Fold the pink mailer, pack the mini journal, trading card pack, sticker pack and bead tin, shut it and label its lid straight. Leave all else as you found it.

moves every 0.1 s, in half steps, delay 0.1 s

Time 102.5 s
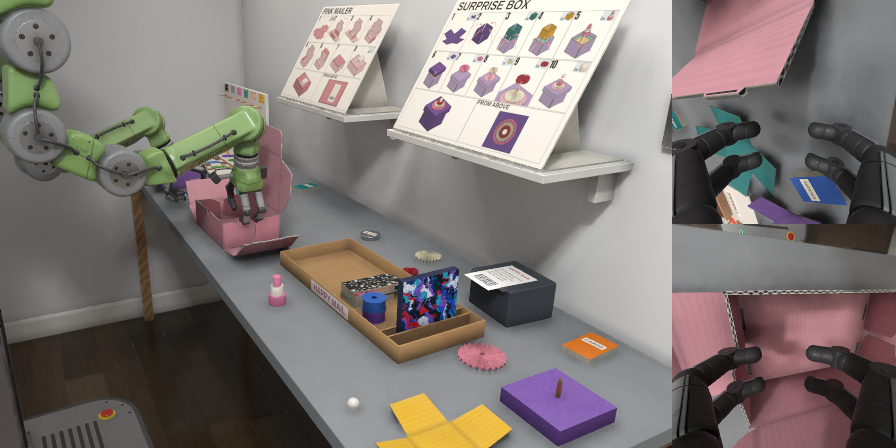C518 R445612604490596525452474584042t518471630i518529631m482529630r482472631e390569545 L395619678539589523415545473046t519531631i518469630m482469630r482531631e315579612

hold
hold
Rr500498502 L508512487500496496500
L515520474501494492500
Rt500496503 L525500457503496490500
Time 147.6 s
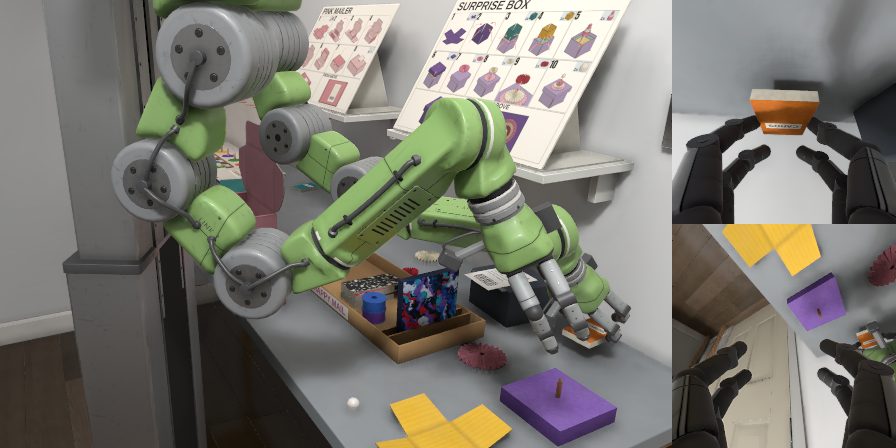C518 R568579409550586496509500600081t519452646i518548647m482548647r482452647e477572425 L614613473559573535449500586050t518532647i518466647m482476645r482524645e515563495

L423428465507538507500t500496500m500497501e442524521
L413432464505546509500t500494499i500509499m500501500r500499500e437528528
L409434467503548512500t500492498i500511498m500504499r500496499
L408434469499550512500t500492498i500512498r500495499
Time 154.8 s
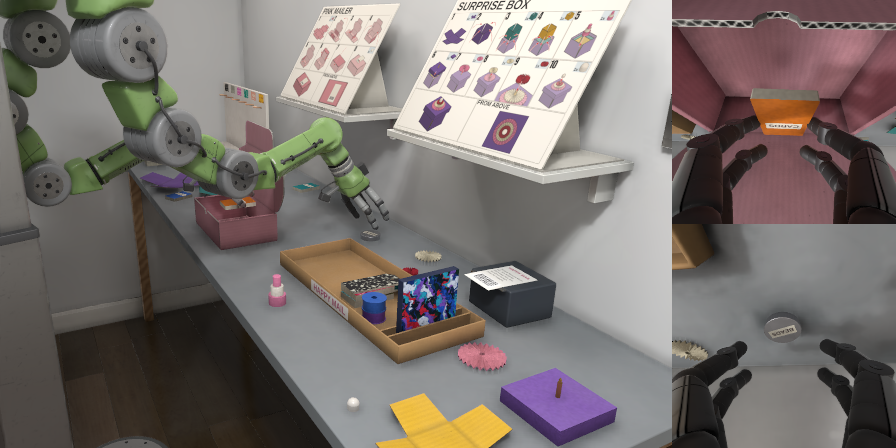C518 R525613610547585523455500589081t519452646i518548647m482548647r482452647e447567534 L440607624561574530455500589050t518533647i518466647m482473646r482527646e342580561

L499580494i499512498m500504499r500496499
L500558496t500494499i499510499m500501500r500499500
L500534498t500495499i499508499m500497501r500503501
R500500500 L500514498t500496499i499507499m500496501r500504501
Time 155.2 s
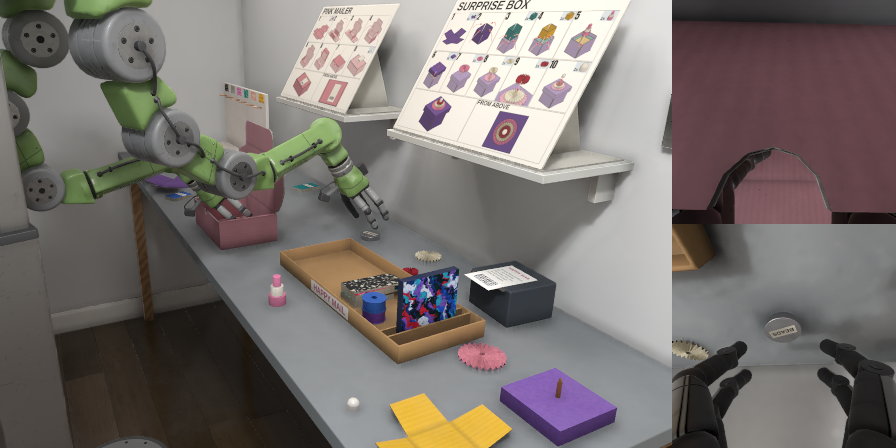C518 R525613609547585524455500589081t519452646i518548647m482548647r482452647e447567534 L440621623560573531454500589050t518532647i518466647m482477645r482523645e339582559

Li499506499m500495501r500504501
Lt500496499i499505499r500503500
Lt500496499i499505499m500497500r500503500
Lt500495499i499507500m500500499r500500499
Lt500493499i499510499m500504499r500496499
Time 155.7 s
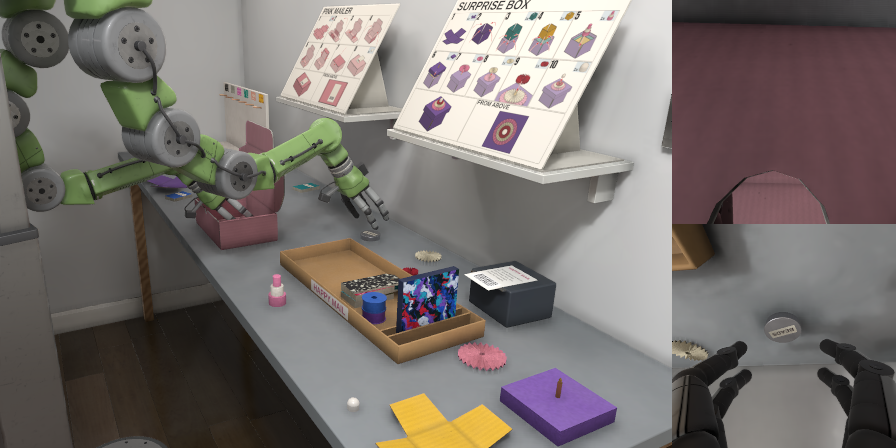C518 R525613609547585524455500589081t519452646i518548647m482548647r482452647e447567534 L440622623561573531454500589050t518533647i518466646m482472646r482528646e339582559

R500498500 Lt500490498i499514498m500508498r500492498
R502500500 Lt500489498i499515498m500508499r500492499
Lt500491498i499514498m500504499r500496499
Lt500493499i499511499m500499501r500501501
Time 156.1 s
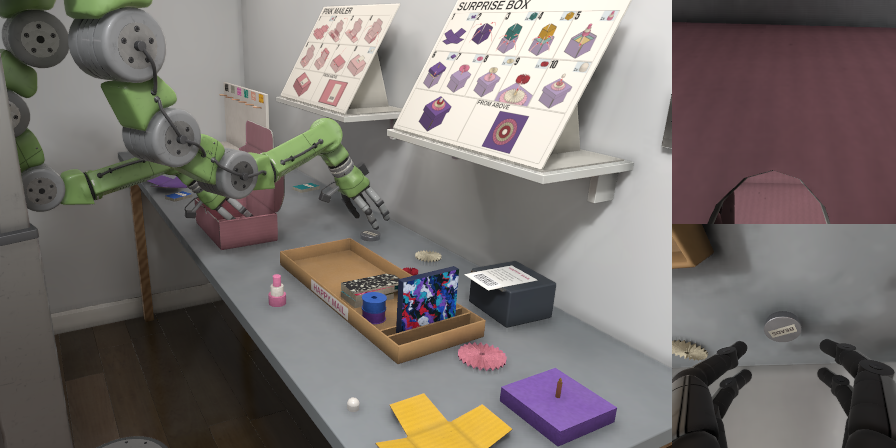C518 R525613610547585524455500589081t519452646i518548647m482548647r482452647e448567534 L440622623561573531454500589049t518532647i518466646m482479645r482520644e339582559

Lt500494499i499509499m500496501r500505501
R500500498t500504500i500498500m500498500r500502500 Lt500496499i499506499r500504501
R508518503t500509500i500493500m500492500r500508500 L498504498t500498500i500503500m500500499r500500499
R517540508t500513500i500489500m500488500r500512500 Lt500501500i500499500m500502499r500497499
R517546508t500511500i500488500m500488500r500512500 L498502498m500501499r500498499
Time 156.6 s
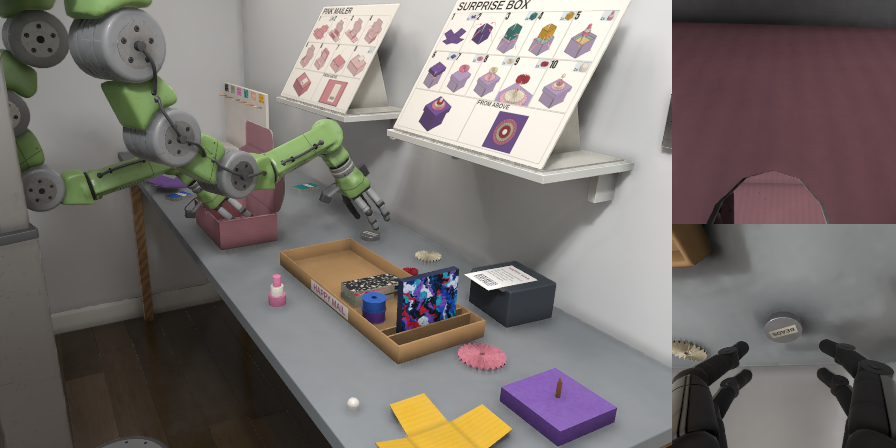C518 R526615610547585524455500589075t519455646i518546647m482546647r482454647e448567535 L440622623561573531454500589050t518533647i518466646m482477645r482523645e339582559

R508538501t500511500i500488500m500488500r500512500 L500498498t500502500i500498500m500499500r500501500
R500522498t500504500i500494500m500495500r500505500 L500484496t500502500i500497500m500498500r500502500
R498510498t500504500i500495500m500495500r500505500 L498462496t500505500i500494501m500494501r500507501
R498504498i500496499m500497499 L498428498t500510500i500489501m500483502r500517502
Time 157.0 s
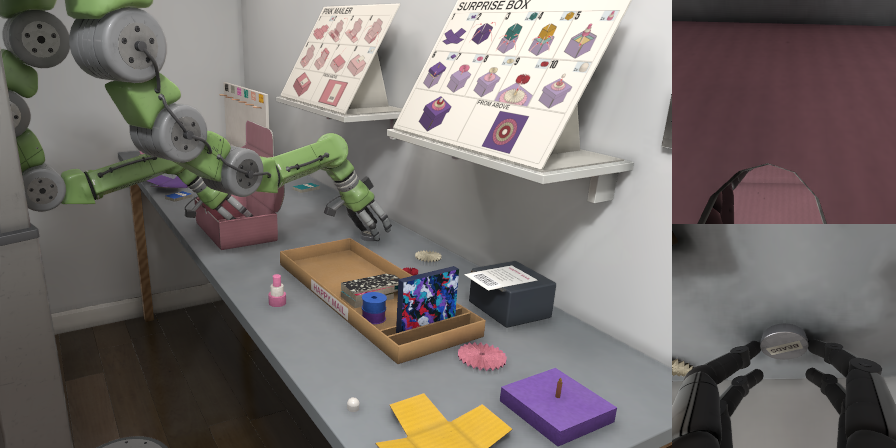C518 R528623611547585524455500589050t519468646i518534647m482533647r482468647e450566536 L440621623560573531454500589054t518535647i518464646m482477644r482522644e339582559

Rt500508499i500489498m500489498r500511498 L498402500t500512500i500487500m500479502r500521502
Rt500513497i500481495m500483495r500517495 L488398514500496500500t500508499i500492499m500482501r500518501
Rt500515496i500479495m500482495r500518495 L472410532500492502500i500498499
Rt500516496i500478495m500487496r500513496 L447442557498488502500
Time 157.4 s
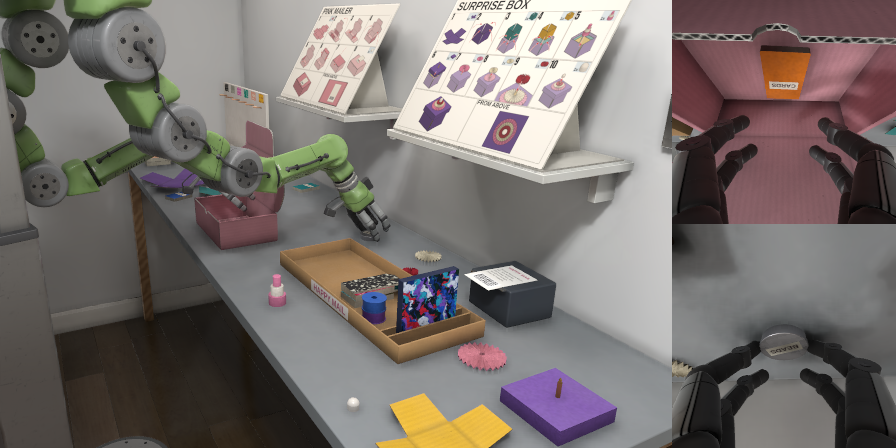C518 R528623611547585524455500589048t519469647i518532646m482523645r482477645e450566536 L439603624560573532453500588078t518546647i518452647m482458647r482541647e341579561

R498500498t500513497i500482496m500497500r500503500 L427470579498484502500
R498484498t500510498i500486497m500505502r500495502 L414492591500482502500t500499500
R498462498t500508499i500489499m500509504r500491504 L415500593500484502500
R498446498500500500500t500506499i500492499m500510503r500490503 L413506593500484500500
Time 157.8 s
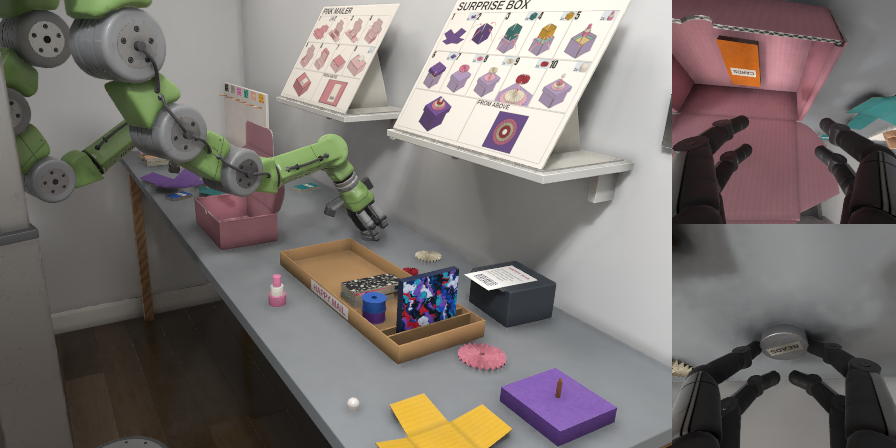C518 R528622611547585524455500589047t519469646i518532646m482514642r482486643e450566536 L425596639556574537445500583078t518547646i518453646m482454646r482546646e344578561

R498446498t500505499i500493499m500508502r500492502 L412510591500484500500e519508522
R500464498i500493499m500506501r500494501 L412516589500484502500e518508528
R500484498t500504500i500494500m500505501r500495501 L414518591502484502500e515506537
Rt500505499i500492499m500501500r500499500e502496502 L415524593502484500500e511506543
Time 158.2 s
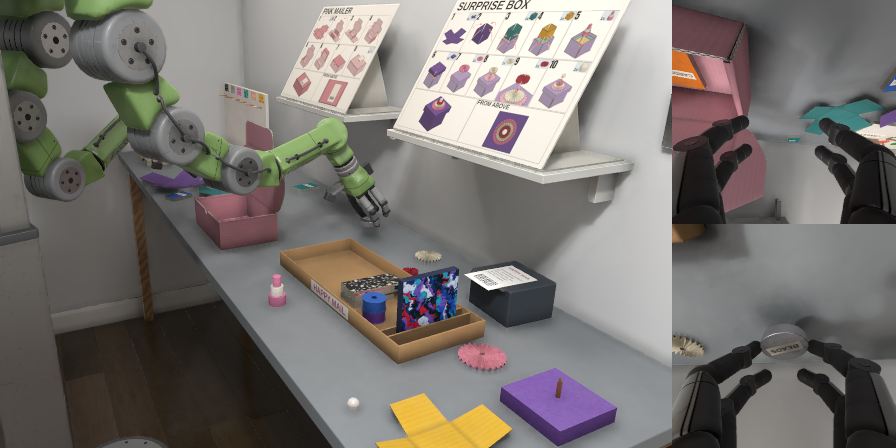C518 R528613611547585524455500589048t519469647i518533647m482524645r482476646e450565536 L407598658552574542436501577077t518546646i518453646m482454646r482546646e347579565

Rt500507498i500489498m500497499r500503499 L416530591500484500500
L416534589502484500500
L416538587502482500500
Rt500507499 L418544585502482500500
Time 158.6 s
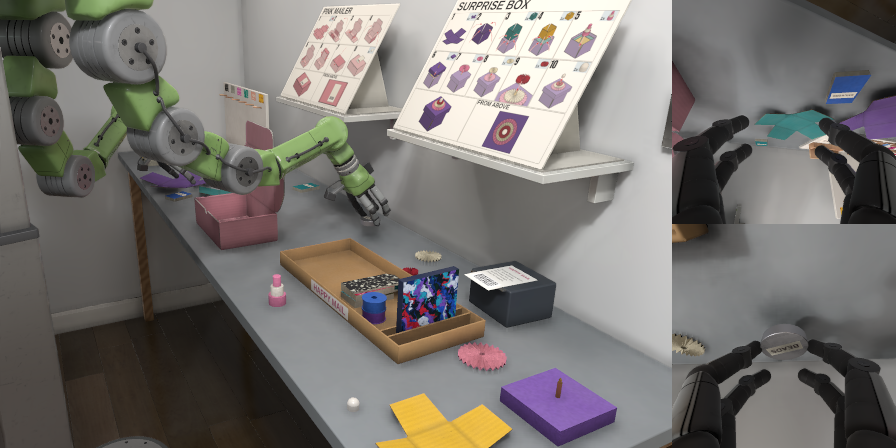C518 R528613611547585524455500589048t519469646i518533647m482523645r482477645e450565536 L389604677548574547429501570077t518546646i518453646m482454646r482546646e348580574

Rt500508499i500489498m500499500r500501500 L425548580504482500500
L450534550
Rt500507499 L480514519502494502500
Rt500506499i500491499m500501501r500499501
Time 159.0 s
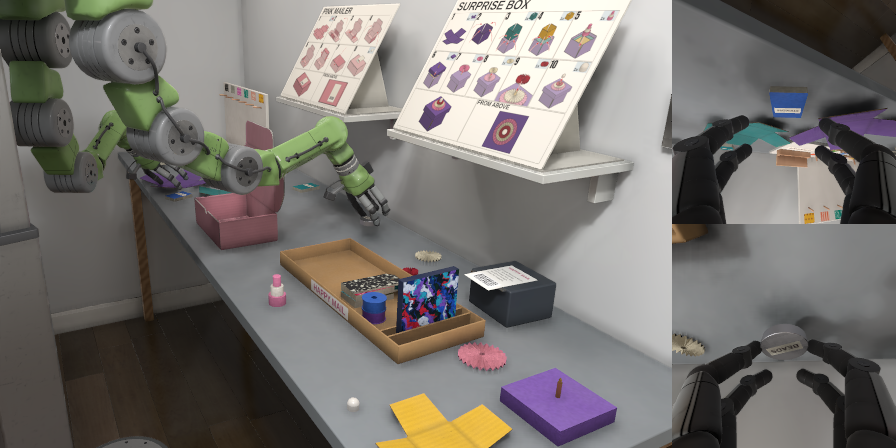C518 R528613611547585524455500589048t519469647i518533647m482522645r482478645e450565536 L374613693543573553422501562077t518546646i518453646m482454646r482546646e347580583

Rt500505499i500492499m500503501r500497501
Ri500494499m500504501r500496501
Rt500504499i500494499r500496500
Ri500495499m500503500
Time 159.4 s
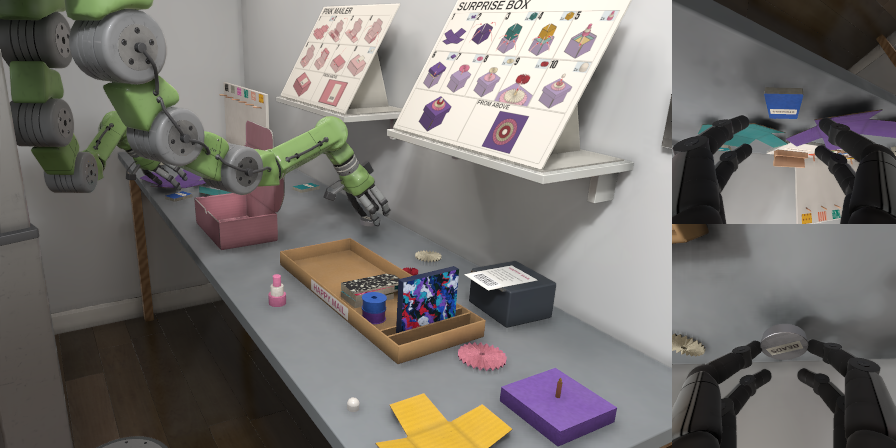C518 R528613611547585524455500589048t519469647i518533647m482524646r482476646e450565536 L374613693542573554421500561077t518546646i518453646m482454646r482546646e347580583

Rt500505499i500493499m500501500r500499500 L502498498
Rt500507498i500490498m500497499r500504499
Rt500510498i500486497m500492498r500508498
Ri500485497
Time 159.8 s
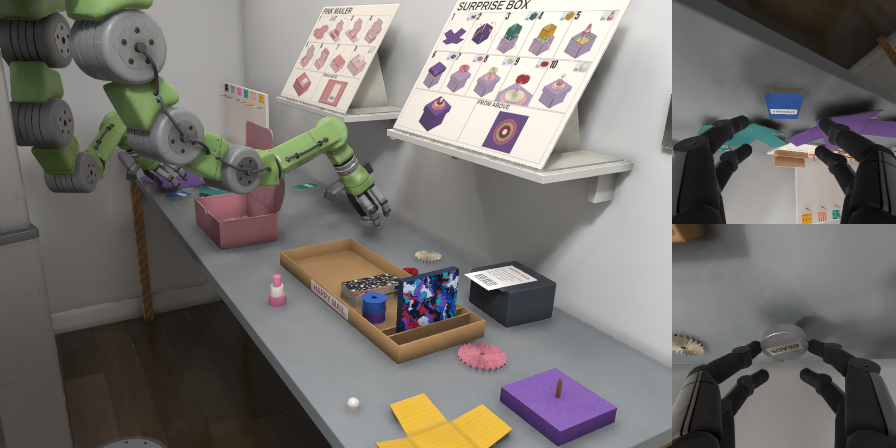C518 R528613611547585524455500589048t519469647i518533647m482526646r482474646e450565536 L374613693542573554421500561077t518546646i518453646m482454646r482546646e347580583

Rt500509498i500486497m500496499r500504499
Rt500507499i500489498m500502501r500498501 L507510505t500495500i500506500m500505500r500495500
Rt500505499i500491498m500505501r500495501 L521534524t500489500i500511500m500511500r500489500
Rt500504499i500493499m500506501r500494501 L526548529t500488500i500512500m500512500r500488500
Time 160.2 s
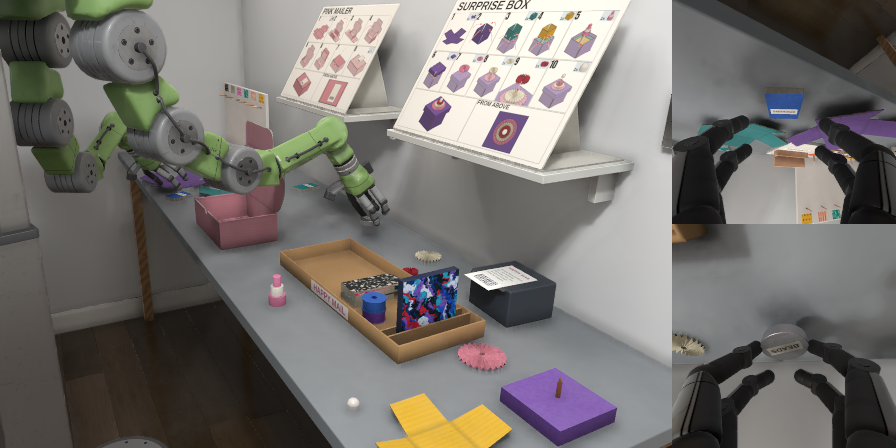C518 R528613611547585524455500589048t519469647i518533647m482520644r482480644e450565536 L374613694542573554421500561075t518545646i518454646m482455646r482545646e347580584

Ri500494499m500505501r500495501 L516546518t500488500i500512500m500512500r500488500
Ri500493499m500502501r500498501 L505532505t500499500i500502500m500502500r500498500
Rt500508499i500490499m500497500r500503500 L498516498t500495500i500509499m500509499r500491499
Rt500510498i500486497m500493498r500507498 L498508496i500503500m500503500r500497500
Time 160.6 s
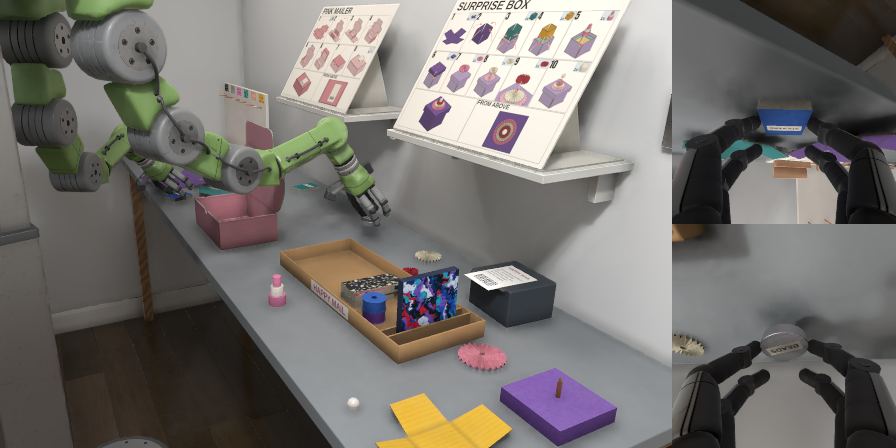C518 R528613611547585524455500589048t519469647i518533647m482526646r482475646e450565536 L378622699542573554421500562050t518532646i518466646m482467647r482533646e348581587

Li500504500m500505500r500495500
Rt500508498i500488497m500498499r500502499 Lt501500500i500500501m500500501r500500501
Rt500506499i500491499m500503501r500497501 Lt500495499i500508499m500508499r500493499
Rt500505499i500493499m500505502r500495502 Lt500490498i500516497m500515496r500485496
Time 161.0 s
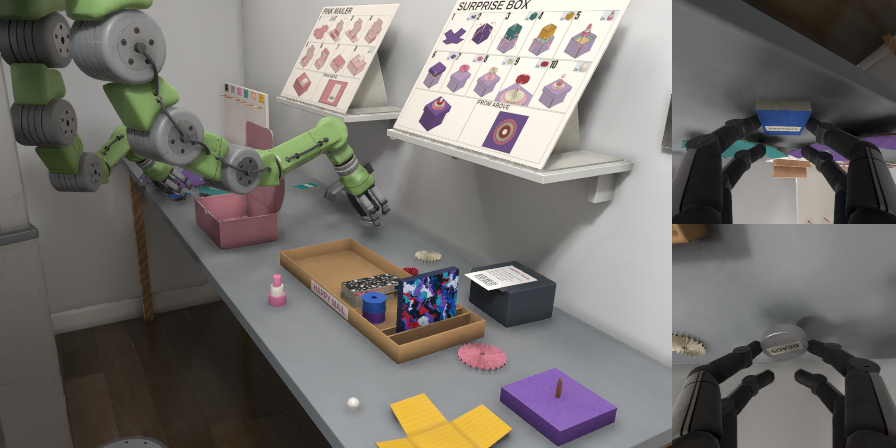C518 R528613611547585524455500589047t519469647i518533647m482520644r482481644e450565536 L378622699542573554421500561047t518531646i518467646m482471646r482529646e348581588

Rt500504499i500494499m500506501r500494501 Lt500486497i500522495m500519494r500481494
Rm500505501r500495501 L498494496t500488497i500520496m500513496r500487496
Rt500503499i500494499 L498466496m500505499r500494499
Rt500506499i500491499m500499500r500501500 L505436491500502500500t500492498i500513498m500496502r500504502
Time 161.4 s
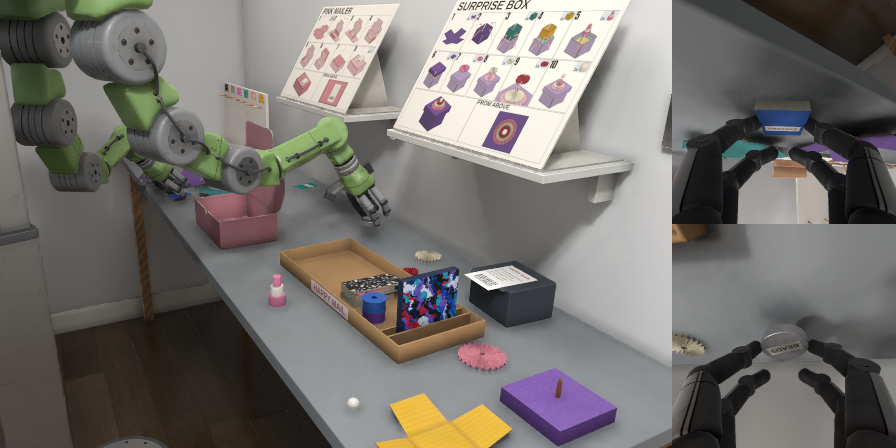C518 R528613611547585524455500589048t519469647i518533647m482525646r482475646e450565536 L378622698542573554421500561044t518529646i518468646m482488642r482512642e348581588

Rt500509498i500487497m500493498r500507498 L515420476500506500500t500496500i500507500m500489504r500511504
Rt500511498i500484497m500490498r500510498 L533426454498510500500i500507499
Ri500485497m500493499r500507499 L554440429498514502500
Rt500509498i500488498m500499500r500501500 L568454411498516502500t500496499i500506499m500496501r500504501
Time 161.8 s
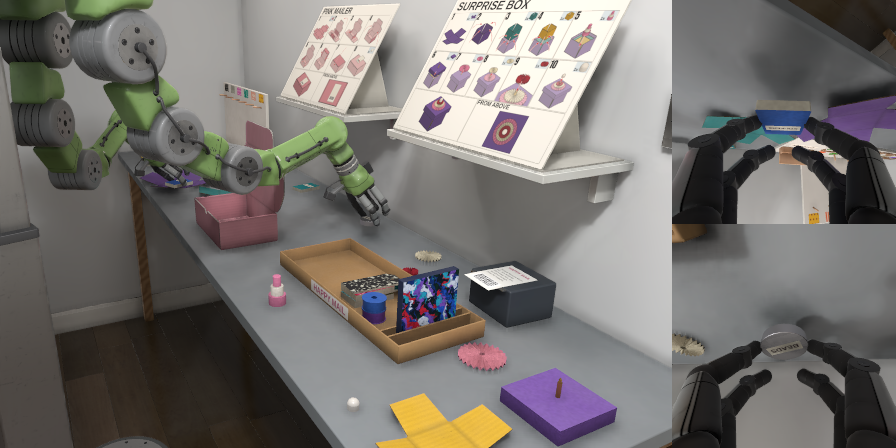C518 R528613611547585524455500589047t519469647i518533647m482521645r482479645e450565536 L381609694544573552423500564046t518530647i518468647m482481645r482519645e348579586

Rt500507499i500490499m500504501r500496501 L573464404500516500500i500505499
Rt500505499i500492499m500506501r500494501 L575470404500514500500t500497499m500497500r500503500
Rt500504499i500493499m500506501r500494501 L575474402500514500500i500504499
Ri500494499m500505501r500495501 L574476400498516500500m500498500r500502500
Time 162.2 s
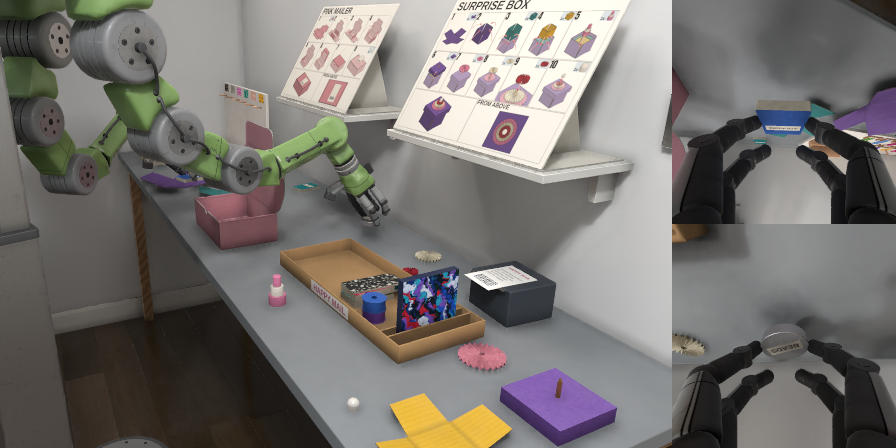C518 R528613611547585524455500589048t519469647i518533647m482521645r482479645e450565536 L396601675547574547430499571046t518530647i518468647m482477646r482523646e349579574

Rt500503499m500504501r500496501 L574480400498516498500t500495499i500507499m500501500r500499500
Rt500505499i500493498m500501500r500499500 L576484400500516498500t500493498i500510498m500505499r500495499
Rt500507499i500490498m500497499r500503499 L576488400500516498500t500492498i500512498m500506499r500494499
Rt500510498i500487497m500493498r500507498 L576490400500516498500i500511498
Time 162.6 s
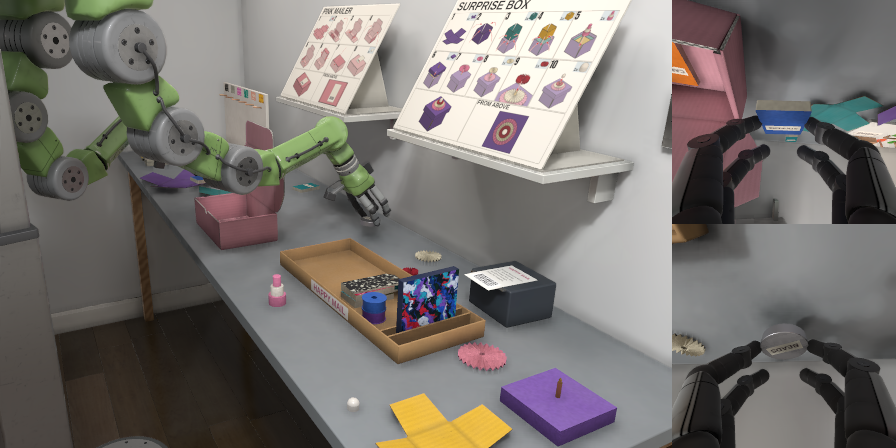C518 R528613611547585524455500589048t519469647i518533647m482526646r482474646e450565536 L412597655552574542437499578046t518530647i518468647m482477646r482523646e347578565

Ri500486497m500493498r500507498 L576494400500516498500t500494499i500509499m500501500r500499500
Ri500487497m500496499r500504499 L576500400500516498500t500495499i500507499m500498500r500502500
Rt500507499i500489499m500501501r500499501 L575506402500518498500t500496500i500506499m500496501r500504501
Rt500506499i500492499m500504502r500496502 L564524414500516498500t500497500i500505499m500496501r500504501
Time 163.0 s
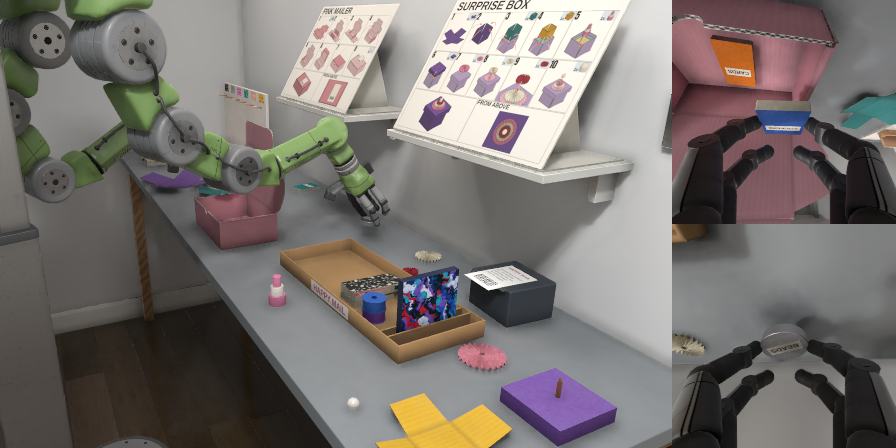C518 R528613611547585524455500589047t519469647i518533647m482520644r482481644e450565536 L428595635556574537446499584045t518529647i518468647m482481645r482520645e343578561

Rt500505499i500493499m500505502r500495502 L543554440500514498500m500496501r500504501
Rt500504499i500494499m500505501r500495501 L522580467i500504499
Ri500495499m500504500r500496500 L507594489500504498500t500497499
Rt500503499m500503500r500497500 L500586496
